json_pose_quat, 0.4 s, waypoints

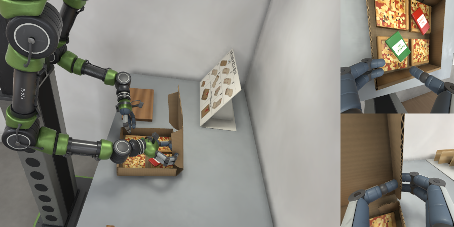R 501 -121 956, 98 -8 -18, -7 -100 4, 0, tips 0 -6 127, 12 9 130, -12 9 130. L 279 53 893, 30 -41 -86, -1 -91 42, 48, tips 0 32 130, 12 -31 131, -12 -34 133. Base. Camera 442 -905 1828, 1 77 -64, 99 7 9
{"right": {"position": [0.501, -0.121, 0.956], "rotation": [0.039, 0.769, -0.016, 0.638], "gripper": 0.000, "thumb": [0.000, -0.006, 0.127], "index": [0.012, 0.009, 0.130], "middle": [-0.012, 0.009, 0.130]}, "left": {"position": [0.279, 0.053, 0.893], "rotation": [0.214, 0.965, 0.026, 0.148], "gripper": 0.048, "thumb": [0.000, 0.032, 0.130], "index": [0.012, -0.031, 0.131], "middle": [-0.012, -0.034, 0.133]}, "base": [0.000, 0.000, 0.000]}

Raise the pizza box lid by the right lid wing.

{"right": {"position": [0.562, -0.114, 0.947], "rotation": [0.057, 0.848, -0.004, 0.527], "thumb": [0.000, -0.002, 0.124], "index": [0.012, 0.005, 0.128], "middle": [-0.012, 0.001, 0.125]}, "left": {"position": [0.308, 0.051, 0.926], "rotation": [0.188, 0.966, -0.025, 0.178], "gripper": 0.055, "thumb": [0.000, 0.033, 0.130], "index": [0.012, -0.030, 0.131], "middle": [-0.012, -0.046, 0.135]}}
